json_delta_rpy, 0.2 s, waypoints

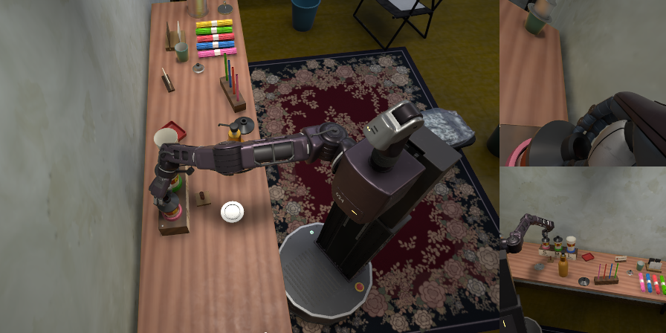R 542 -447 995, 2 -4 -100, 92 40 0, 23, tips 13 18 105, 20 55 105, 4 54 103, -8 36 47, -18 35 42. Base. Camera 631 205 2160, -31 -43 -85, -81 59 -1

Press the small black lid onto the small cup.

{"arm": {"position": {"x": -2.1, "y": 0.1, "z": -18.1}, "rotation": {"roll": 0.1, "pitch": 0.8, "yaw": 0.0}, "grip": 0.11, "thumb": {"thumb_x": 1.2, "thumb_y": 19.6, "thumb_z": -5.0}, "index": {"index_x": -1.0, "index_y": -7.4, "index_z": -2.1}, "middle": {"middle_x": 0.3, "middle_y": -9.0, "middle_z": -2.3}, "ring": {"ring_x": -0.2, "ring_y": -0.2, "ring_z": 0.2}, "little": {"little_x": 0.6, "little_y": -0.8, "little_z": 0.7}}}
